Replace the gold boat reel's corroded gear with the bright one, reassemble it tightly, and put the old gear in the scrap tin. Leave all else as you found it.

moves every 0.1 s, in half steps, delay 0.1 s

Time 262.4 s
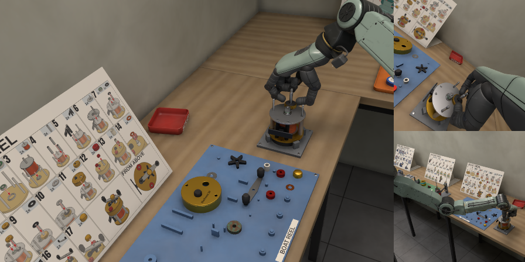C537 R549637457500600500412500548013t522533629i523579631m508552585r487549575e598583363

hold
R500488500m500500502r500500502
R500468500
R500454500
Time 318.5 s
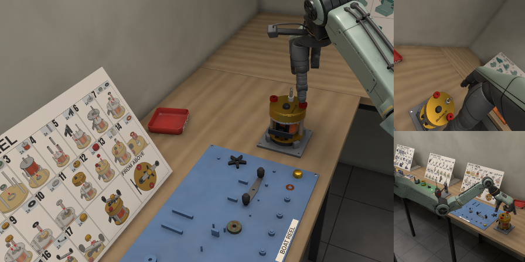C537 R551618453500600500510500599077t520490648i520620650m508552590r487548580e586593350

R509500477500534498500t499511500i499491500
R509500477500534498500t499511500i499491500
R508506479500532498500t500511500i500490500
R507526487500522500500t500511500i500490500
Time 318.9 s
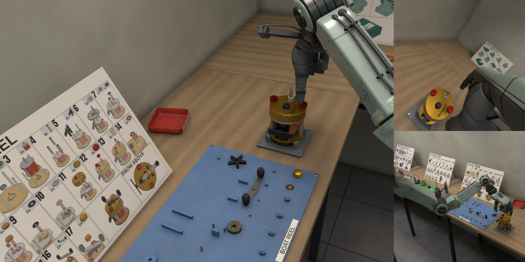C537 R553618448500600502535498594057t519505649i519609650m508552590r487548580e584595347

R505546492500512500500t500511500i500490500
R502546496t500510500i500490500
R500536498t500510500i500490500
R500520500t500509500i500489500
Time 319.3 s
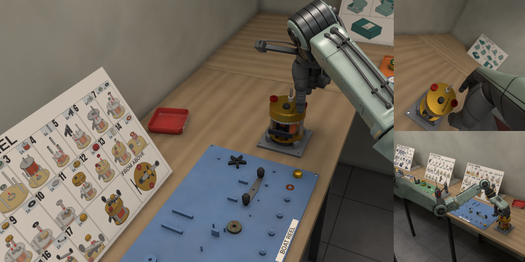C537 R554627447500600501543499590037t519518649i519595650m508552590r487548580e583597344

Rt500509500i500489500
Rt500509500
Rt500508500i501494500
Rt500503500i501495500
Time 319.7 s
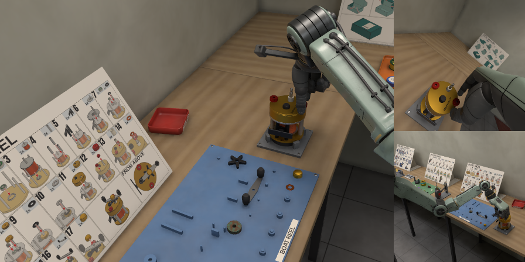C537 R554629447500600502542498591020t519529649i520584650m508552590r487548580e584597344

Rt500499500i500498500
R496500498t500503499i500494499m500500499r500500499
R481500488t500503500i500496500m499500500r499500500
R472498481t500504500r500500501
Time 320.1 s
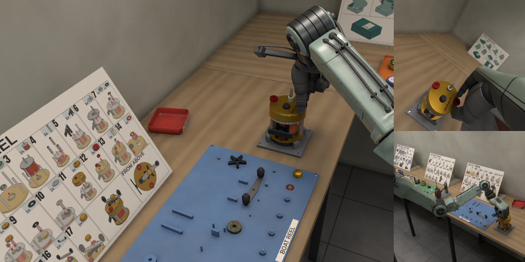C537 R553629446500600502542498591014t519532648i520578650m508552589r487548579e584598344

R488498485t500501500i500497499r500500501
R509500489t500504499i501490497m500500497r500500497
R519502490t500501500i501492498m501500500r500500499
R519502488i501491498m500500501
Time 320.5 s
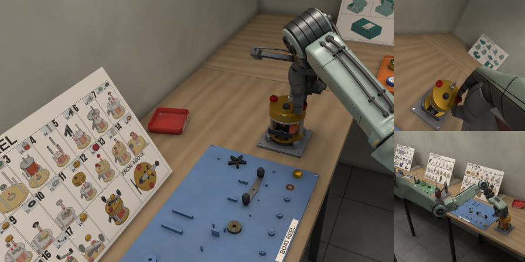C537 R552628444500600502542498591013t520536648i520583651m508553588r486548578e583598342

R514500483i501491499r500500502
R511500487i501490498
R516500520i501489498
R521500550i501490498
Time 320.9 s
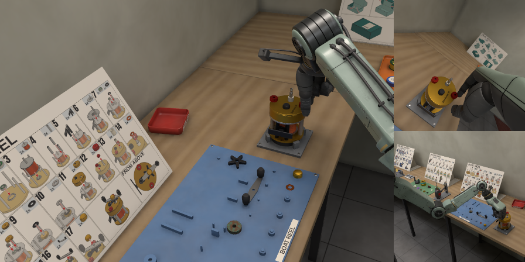C537 R556628443500600502542498591011t519535649i520578650m508552590r486548580e585601340

R506500543i500496499
R486500517t500501500i499503501
R479500508t503506499i499505501
R479502510t506507499i499505501
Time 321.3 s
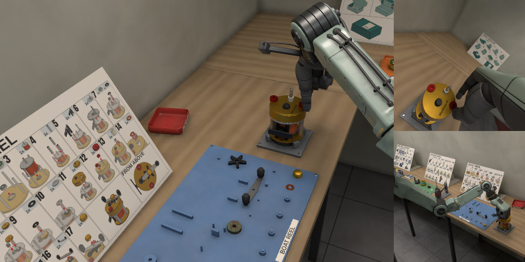C537 R556628449501600501542499591014t514530649i521573649m508553590r486548580e584596346

R482502514t509509499
R485500512t509512499
R482498482t507514498
R481498452t503512498
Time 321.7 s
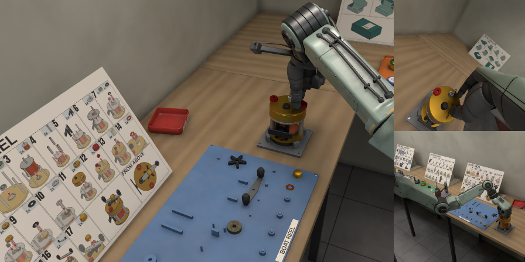C537 R552629450501600501542499591011t522534649i521576650m508553590r486548580e582594347

R496500457t499503499
R514500481t497496501
R523504490t496494501i500494499
R521504488i500492499
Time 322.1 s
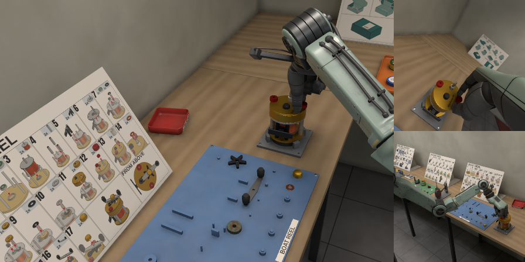C537 R552628444500600502542498591010t521539648i520583651m508553590r486548580e583598342

R516500484i501490498
R513500487i501490498
R516500520i501490498
R519502550i501491498
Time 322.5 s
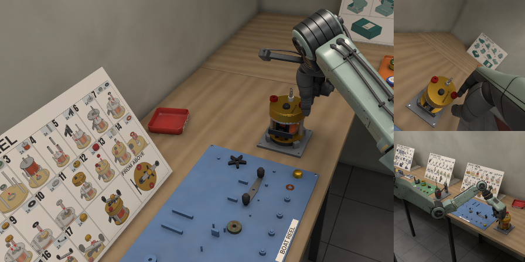C537 R556629443500600502542498591010t520536649i521578650m508553590r486548580e585601340

R506500543i500497499
R486500517i499503501
R479498508i499505501
R479500510t507507499
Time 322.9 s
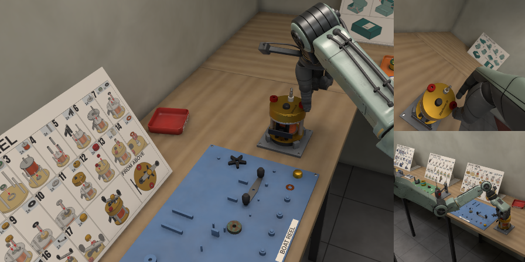C537 R557629449501600501542499591013t514530649i521572649m508553590r486548580e584596346

R482500516t509509499
R485500512t509511499
R482500482t506514498
R481500450t502511498
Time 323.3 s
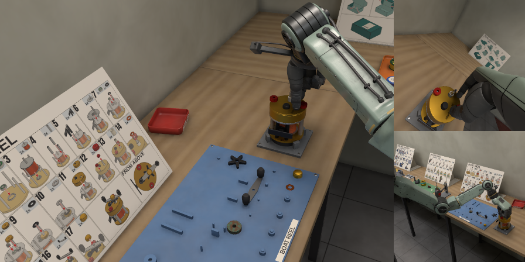C537 R552629450501600501542499591011t522534649i521576650m508553590r486548580e582594347

R496498457t499502499
R514498481t497496500
R523502490t497495501i500494499
R521502488t497496501i500491499
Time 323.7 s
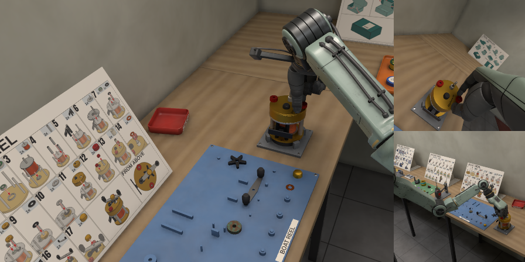C537 R552628444500600502542498591011t521538648i520584651m508553590r486548580e583599342

R516500484i500490498
R513500487i500489498
R516500520i501490498
R519502552i501491498
